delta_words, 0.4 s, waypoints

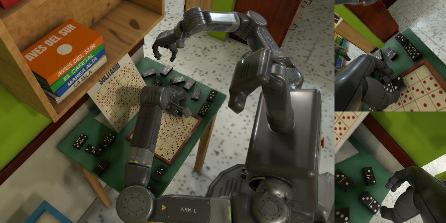R -7 808 814, 0 100 0, -94 0 34, 39, tips 15 20 124, 24 74 125, 7 74 125, -10 40 66, -21 39 60. L 38 843 582, 3 100 5, -53 6 -85, 23, tips 16 -28 124, 23 -66 126, 7 -66 125, -10 -43 56, -22 -42 51. Base. Camera 877, 0 83 56, 100 0 0

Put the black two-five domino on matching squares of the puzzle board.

R right 0 open 1t500500500i500500500r500500500l500500500 L left 1 down 8 away 4 tipaway 0 close 15t502485496i499509498m499506497r500500500l501500500 B500500500
